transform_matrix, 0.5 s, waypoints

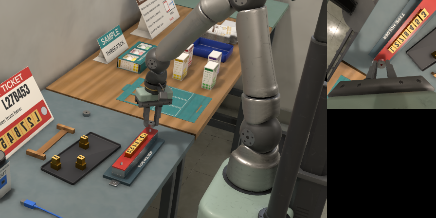R 400 -78 82, 0 0 -100, 72 70 0, 24. Camera -136 1318 1006, 29 -81 -50, -92 -39 10
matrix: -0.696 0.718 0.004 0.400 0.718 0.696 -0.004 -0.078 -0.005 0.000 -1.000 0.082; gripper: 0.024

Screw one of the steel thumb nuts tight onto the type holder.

matrix: -0.697 0.717 -0.001 0.400 0.717 0.697 0.001 -0.078 0.002 0.000 -1.000 0.072; gripper: 0.000
